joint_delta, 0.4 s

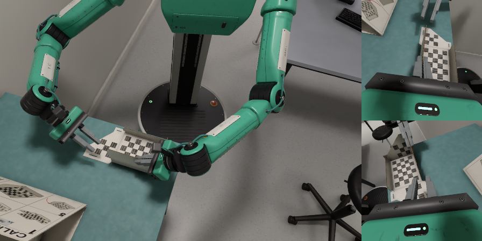R joints 6 53 -1 103 -83 67 -54, 561 -364 93, 39 72 -57, 88 -48 0, 20. L joints 56 -3 -55 61 -93 73 -62, 612 -216 88, -24 -75 -61, -95 31 0, 1. Torso joints 641. Camera 962 -167 879, -53 9 -84, 3 100 9

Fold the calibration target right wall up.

R333503623543453381568500 L500501500501499499501499 T499
